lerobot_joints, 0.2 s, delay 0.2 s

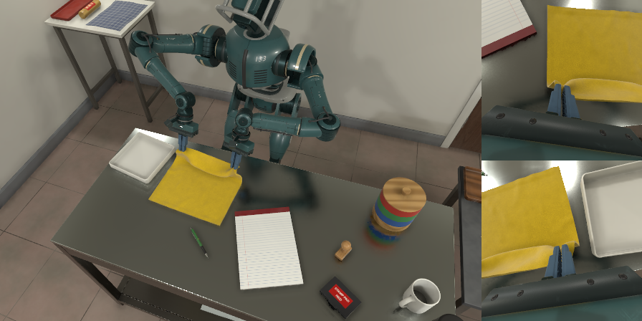R joints 118 34 -125 114 -102 60 84, 487 -139 89, 41 -1 -91, -1 -100 0, 4. L joints 81 37 -82 113 -116 86 64, 486 102 88, 39 -6 -92, -18 -98 -1, 5. Torso joints 293. Base. Camera 1219 524 1162, -55 -30 -78, -42 91 -5
{"right_j1.pos": 117.6, "right_j2.pos": 33.8, "right_j3.pos": -124.6, "right_j4.pos": 114.3, "right_j5.pos": -101.8, "right_j6.pos": 59.6, "right_j7.pos": 83.5, "right_grip.pos": 3, "left_j1.pos": 81.4, "left_j2.pos": 36.7, "left_j3.pos": -81.6, "left_j4.pos": 112.5, "left_j5.pos": -116.4, "left_j6.pos": 85.8, "left_j7.pos": 64.5, "left_grip.pos": 5, "t1.pos": 293.1, "forward.pos": 0.0, "left.pos": 0.0, "turn_left.pos": 0.0}

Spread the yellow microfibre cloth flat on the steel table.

{"right_j1.pos": 111.0, "right_j2.pos": 35.3, "right_j3.pos": -125.3, "right_j4.pos": 121.1, "right_j5.pos": -106.2, "right_j6.pos": 60.6, "right_j7.pos": 90.1, "right_grip.pos": 5, "left_j1.pos": 75.9, "left_j2.pos": 38.0, "left_j3.pos": -85.2, "left_j4.pos": 119.0, "left_j5.pos": -117.6, "left_j6.pos": 86.5, "left_j7.pos": 70.3, "left_grip.pos": 6, "t1.pos": 293.2, "forward.pos": -0.1, "left.pos": 0.1, "turn_left.pos": 0.0}
